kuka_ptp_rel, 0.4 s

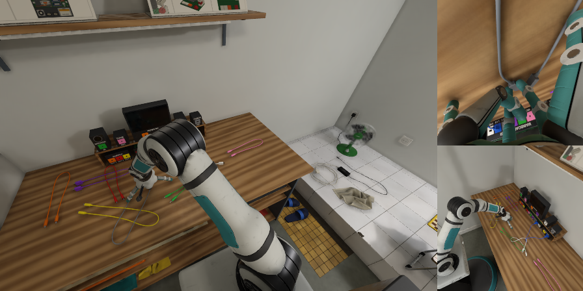R joints -28 43 97 -21 19 37, 649 282 13, 38 7 -92, 91 15 39, 29, tips 0 28 100, 113 -37 128, 14 13 151, -14 14 151, -111 -34 130. Torso joints 631. Base. Camera 18 154 783, 67 -30 -68, -41 -91 0

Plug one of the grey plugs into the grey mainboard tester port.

PTP_REL {A1 -0.07, A2 -2.16, A3 0.52, A4 1.38, A5 1.51, A6 -1.42}
GRIP(10.4)
